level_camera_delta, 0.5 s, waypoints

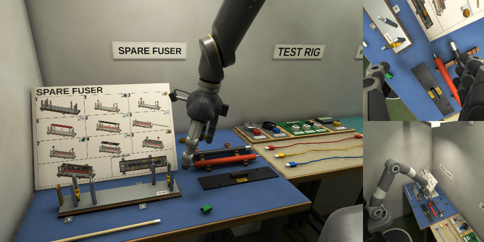R 51 323 563, -13 99 4, 31 1 95, 141, tips 0 -84 177, 30 80 178, 0 80 179, -30 81 178. Camera 440, 1 39 92, 100 -3 0

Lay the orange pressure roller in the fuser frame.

R585525555499451488468t500514500i500479500m500480500r500479500
